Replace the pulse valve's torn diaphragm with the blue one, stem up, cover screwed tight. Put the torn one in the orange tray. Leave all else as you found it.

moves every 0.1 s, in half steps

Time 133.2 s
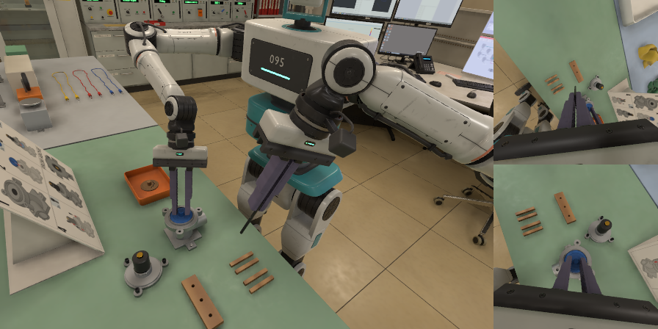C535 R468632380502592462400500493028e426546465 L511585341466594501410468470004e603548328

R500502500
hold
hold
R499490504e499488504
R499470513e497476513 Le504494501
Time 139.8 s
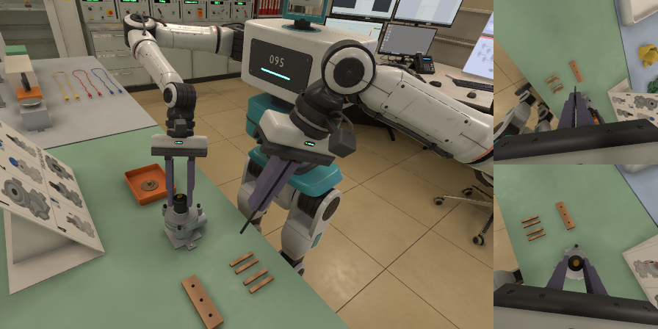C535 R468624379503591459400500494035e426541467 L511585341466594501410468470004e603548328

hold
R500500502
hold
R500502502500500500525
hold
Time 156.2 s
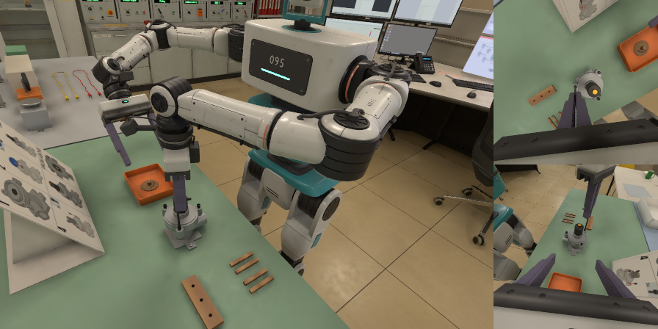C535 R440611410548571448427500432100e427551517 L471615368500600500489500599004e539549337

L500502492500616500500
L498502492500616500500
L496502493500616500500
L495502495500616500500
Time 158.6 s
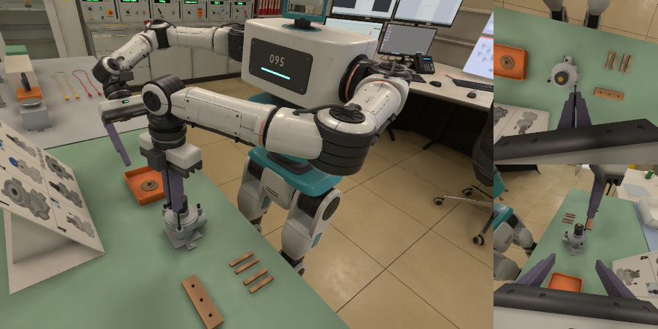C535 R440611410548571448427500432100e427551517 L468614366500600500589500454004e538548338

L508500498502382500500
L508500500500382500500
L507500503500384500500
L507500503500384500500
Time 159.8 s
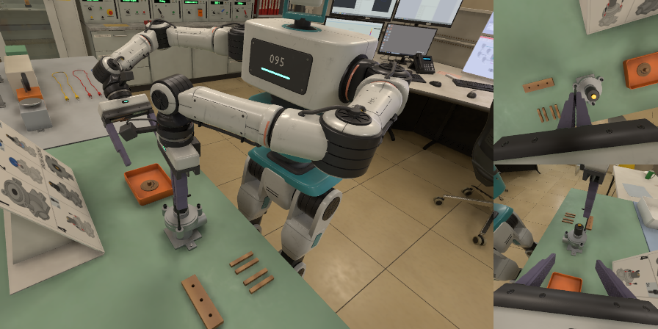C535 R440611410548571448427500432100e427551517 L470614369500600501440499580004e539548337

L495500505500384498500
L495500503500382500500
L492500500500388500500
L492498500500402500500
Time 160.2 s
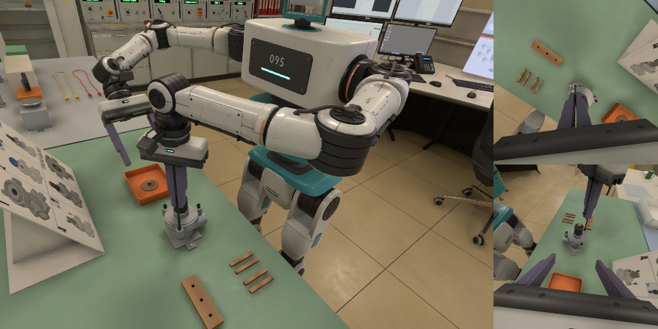C535 R440611410548571448427500432100e427551517 L469614370500600500400500505004e537548338

L496500501500426500500
L498500500500454500500
L500504498500478500500
L500508498500492500500
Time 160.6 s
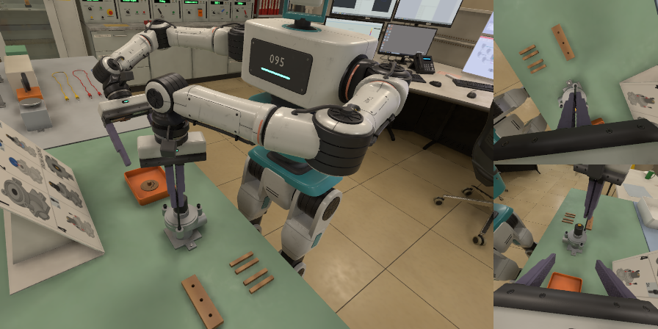C535 R440611410548571448427500432100e427551517 L468614369500600500406500467004e537548339

L500510500
hold
hold
L504502501500550500500
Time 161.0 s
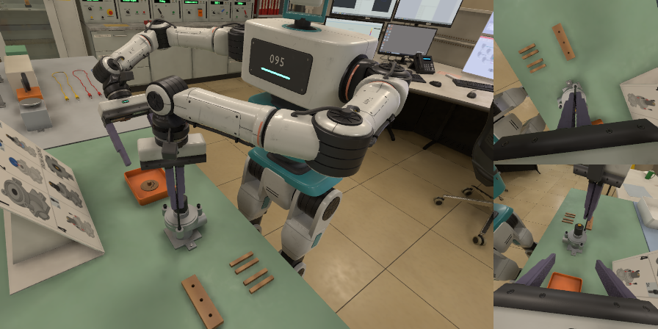C535 R440611410548571448427500432100e427551517 L468615369500600500406500466004e537548339

L506502501500598500500
L508502498500614500500
L508502498500616500500
L507502496500616500500
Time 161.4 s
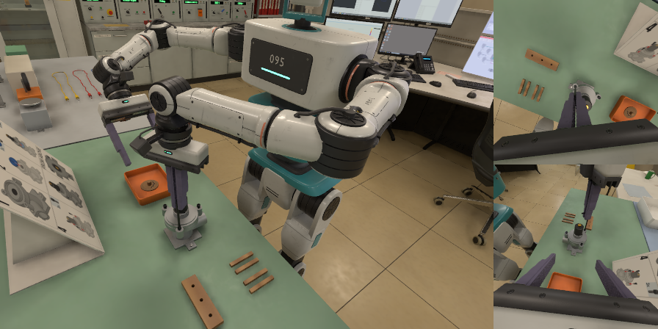C535 R440611410548571448427500432100e427551517 L470615369500600500411500545004e538548338

L505502495500616500500
L505502493500616500500
L503502493500616500500
L502502491498616500500
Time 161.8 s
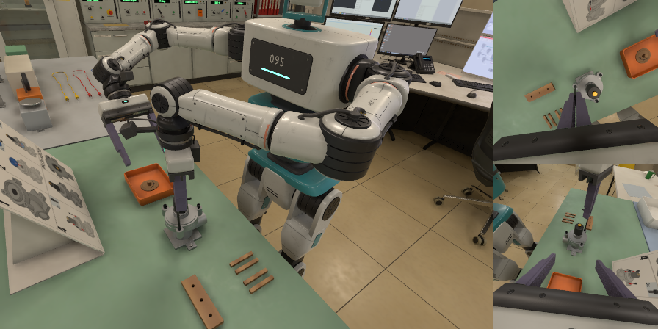C535 R440611410548571448427500432100e427551517 L471615368500600501478499598004e539549337

L500502492498616500500
L498502492500616500500
L496502493500616500500
L494502493500616500500
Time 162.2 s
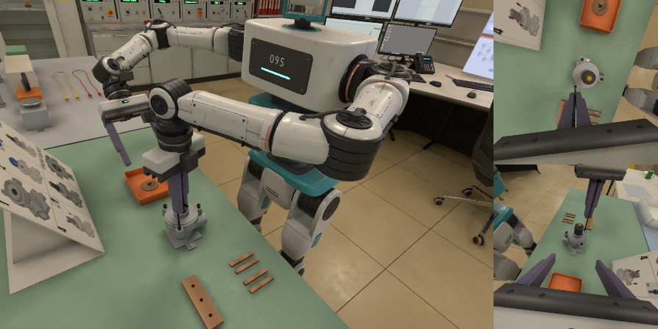C535 R440611410548571448427500432100e427551517 L470615367500600501562500579004e540549337

L493502495498616500500
L493502497498618500500
L491502498498618500500
L492502500500616500500
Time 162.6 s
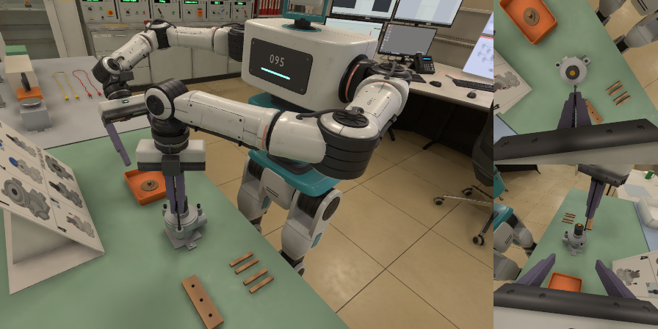C535 R440611410548571448427500432100e427551517 L469615366500600500600500501004e539548338

L492502502500616500500
L493502504500616500500
L495502505500616502500
L495502507500616502500
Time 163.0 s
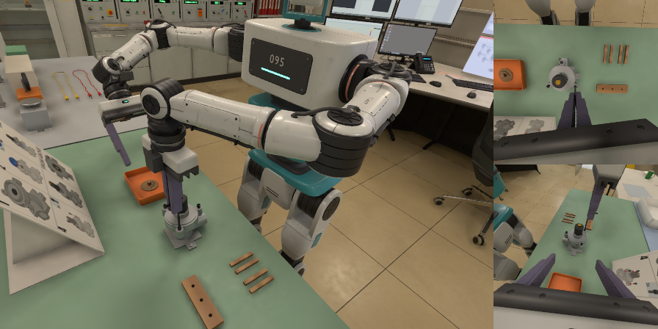C535 R440611410548571448427500432100e427551517 L467615366500600500564500423004e537548339

L495502507500616500500
L498502509500618500500
L500502508500610500500
L501496504500568500500
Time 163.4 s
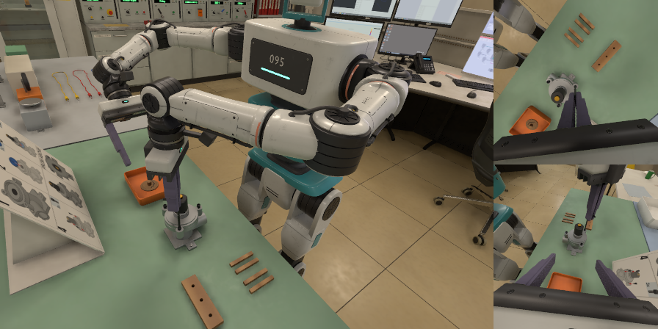C535 R440611410548571448427500432100e427551517 L467615368500600500483500402004e536548339

L500492500500514500500
L499490496500452500500
L501494494500406500500e502490498
L501498494500388500500
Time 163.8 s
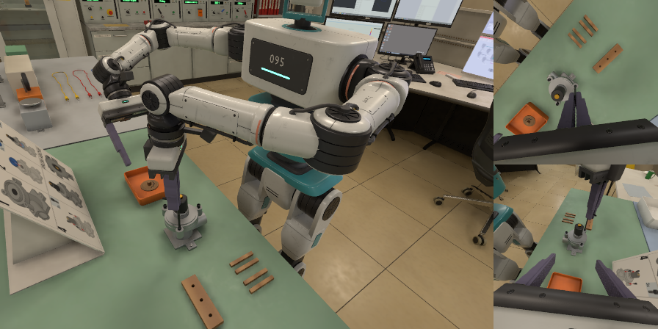C535 R440611410548571448427500432100e427551517 L467614367500600500510500400004e536547339

L503500493500384500500
L505500495500384500500
L505500495500384500500
L505500497500384500500
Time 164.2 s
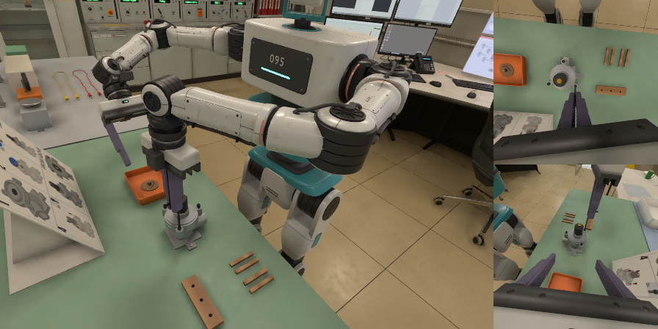C535 R440611410548571448427500432100e427551517 L468614366500600500583500445004e538547338

L508500498502382500500
L508500498502382500500
L508500500500384500500
L507500503500384498500
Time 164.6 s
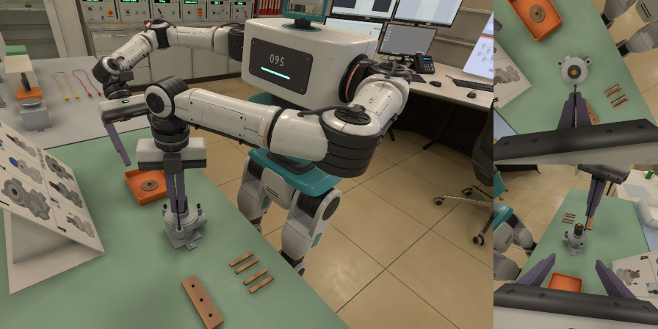C535 R440611410548571448427500432100e427551517 L469614366500600500595500531004e539547337

L505500505500382500500
L506500507500382500500
L504500507500384500500e500494498
L501500506500384500500e497492503
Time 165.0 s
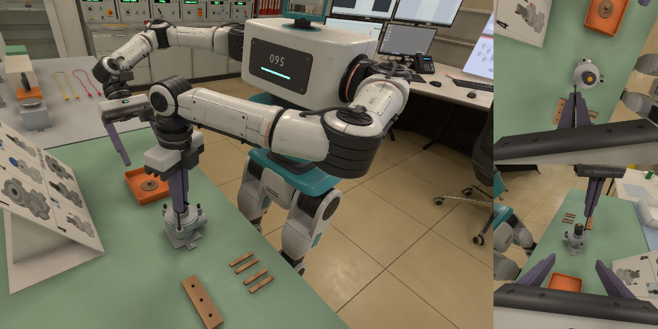C535 R440611410548571448427500432100e427551517 L471614367500600500536500593004e540547337

L500500508500384500500
L500500508500382500500
L499500506500382500500
L497500507500384500500
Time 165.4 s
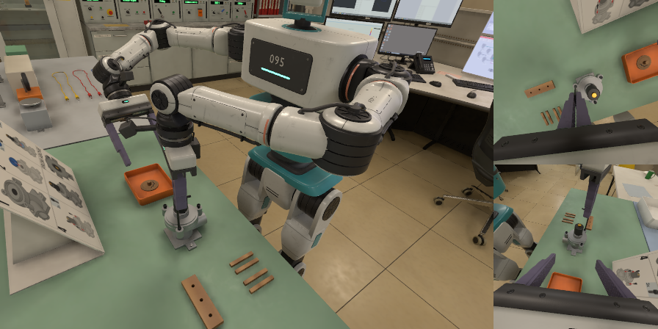C535 R440611410548571448427500432100e427551517 L470614368500600500449500586004e539547337

L495500507502384500500
L493500504502382500500
L492500502500384498500
L494500501500396498500
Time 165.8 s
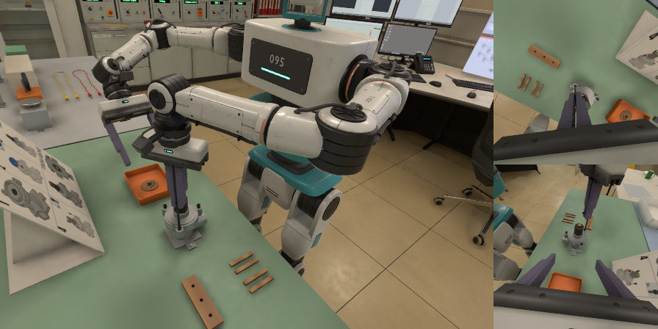C535 R440611410548571448427500432100e427551517 L469614370500600500401500515004e537547338

L494500499500412500500
L496500499500440500500
L498502500500466500500
L500506500500486500500
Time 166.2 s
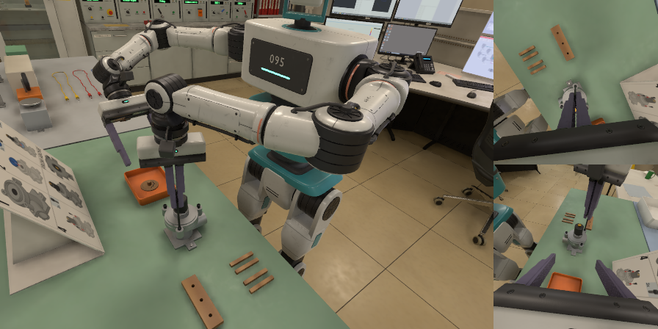C535 R440611410548571448427500432100e427551517 L468614369500600500406500467004e537547339

L500510500500496500500
hold
hold
L504502501500550500500
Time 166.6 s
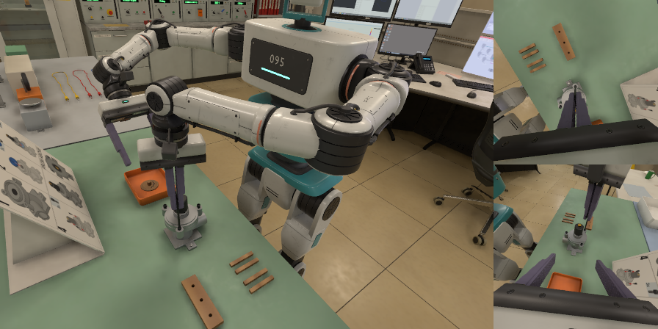C535 R440611410548571448427500432100e427551517 L468615369500600500406500465004e537548339

L506502501500600500500
L508502498500616500500
L507502496500616500500
L507502496500616500500
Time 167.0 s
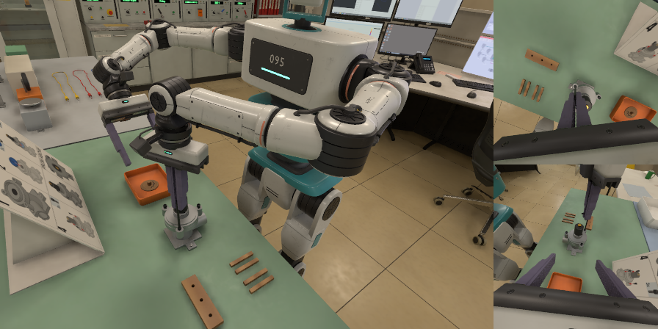C535 R440611410548571448427500432100e427551517 L470615369500600500411500545004e538548338

L507502494500616500500
L505502493500618500500
L503502493500618500500
L500502492500616500500
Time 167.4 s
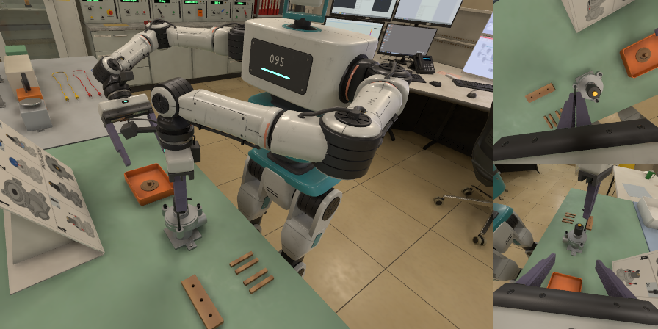C535 R440611410548571448427500432100e427551517 L471615368500600500479500598004e539548337

L500502492500616500500
L498502492500618500500e500492498
L496502493498618500500
L495502495498618500500
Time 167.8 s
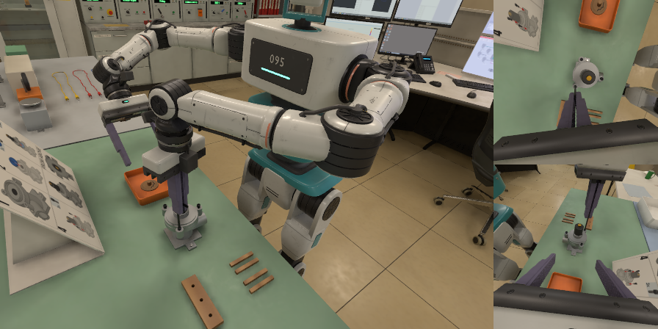C535 R440611410548571448427500432100e427551517 L470615367500600501563500577004e540547337

L493502495500618500500
L493502495500616500500
L491502498500616500500
L492502500498618500500
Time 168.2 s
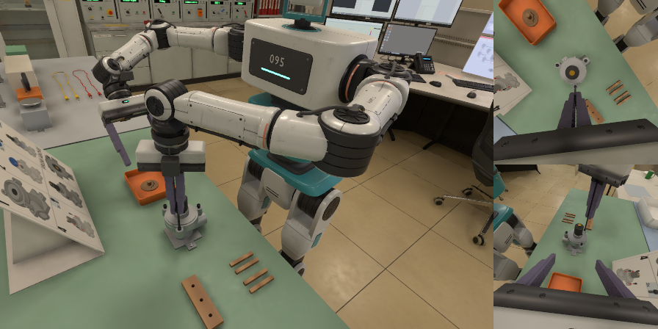C535 R440611410548571448427500432100e427551517 L469615366500600501600500499004e539547338

L492502502498618500500
L493502504500618500500
L495502505500616500500
L495502507500616502500
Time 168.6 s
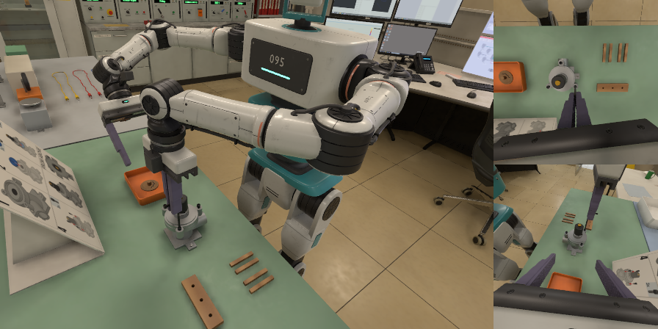C535 R440611410548571448427500432100e427551517 L467615366500600500562500421004e537548339

L497502507500618502500
L498502509500618500500
L500502508500610500500
L501502504500568500500
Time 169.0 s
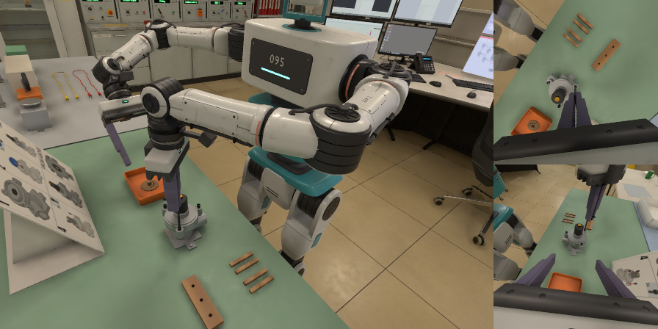C535 R440611410548571448427500432100e427551517 L467615368500600500480500402004e536548339

L500502500500524500500
hold
hold
L500502498500484500500
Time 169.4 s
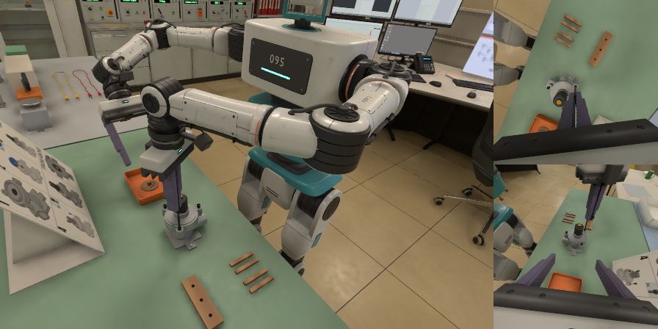C535 R440611410548571448427500432100e427551517 L467615368500600500470501405004e536548339

L500500498500470500500
L500494498500476500500
L500486498500482500500
L501478496500452500500
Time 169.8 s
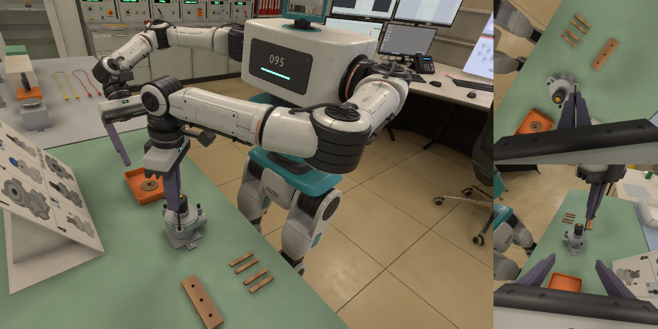C535 R440611410548571448427500432100e427551517 L467614368500600500487500401004e536547339

L501476494500414500500
L505478495500396500500
L511478495500392500500
L518476498500392500500e516478490
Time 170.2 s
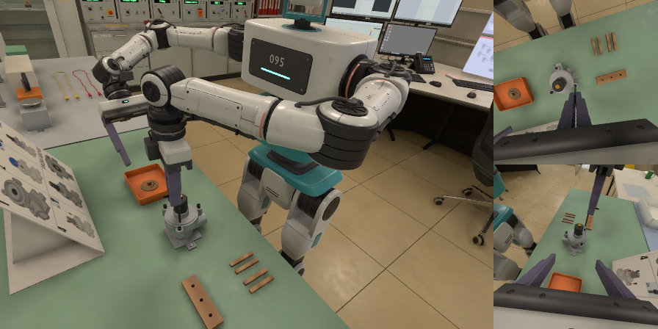C535 R440611410548571448427500432100e427551517 L468609367500600500557500418004e538545338

L525476501500392498500
L530478506502392498500
L534478513502392500500
L533480519500392500500
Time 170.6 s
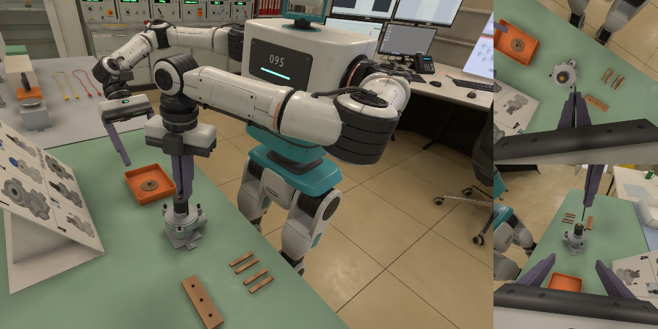C535 R440611410548570448427500432100e427551517 L474604368500600500599500486004e542541336

L532482526500392498500
L528490533502392498500
L523496538502392500500
L517500541500392500500
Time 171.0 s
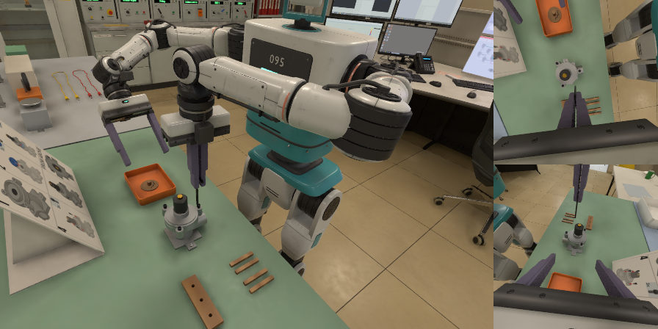C535 R440611410548571448427500432100e427551517 L481602375500600500578500563004e544538335

L509500543500392500500
L501500543500392498500e481480515
L496500538502392498500
L493502532500392500500
